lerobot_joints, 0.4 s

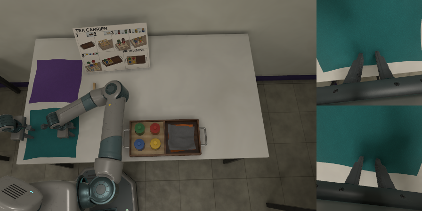R joints 87 14 -107 120 78 -76 22, 428 8 13, 0 0 -100, 100 -8 0, 34. L joints 72 54 -89 130 73 -86 -18, 446 249 13, 0 0 -100, -100 8 0, 34. Torso joints 695. Base. Camera 60 -456 1417, 32 -4 -95, -12 -99 0
{"right_j1.pos": 87.3, "right_j2.pos": 13.9, "right_j3.pos": -107.1, "right_j4.pos": 119.6, "right_j5.pos": 78.5, "right_j6.pos": -76.1, "right_j7.pos": 22.2, "right_grip.pos": 26, "left_j1.pos": 71.7, "left_j2.pos": 54.0, "left_j3.pos": -88.9, "left_j4.pos": 130.1, "left_j5.pos": 72.7, "left_j6.pos": -86.4, "left_j7.pos": -18.0, "left_grip.pos": 26, "t1.pos": 695.0, "forward.pos": 0.0, "left.pos": 0.0, "turn_left.pos": 0.0}

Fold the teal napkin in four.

{"right_j1.pos": 87.2, "right_j2.pos": 13.8, "right_j3.pos": -107.2, "right_j4.pos": 119.6, "right_j5.pos": 78.4, "right_j6.pos": -76.1, "right_j7.pos": 22.2, "right_grip.pos": 21, "left_j1.pos": 71.6, "left_j2.pos": 54.1, "left_j3.pos": -89.0, "left_j4.pos": 130.0, "left_j5.pos": 72.6, "left_j6.pos": -86.2, "left_j7.pos": -18.1, "left_grip.pos": 22, "t1.pos": 694.6, "forward.pos": 0.1, "left.pos": -0.2, "turn_left.pos": 0.0}
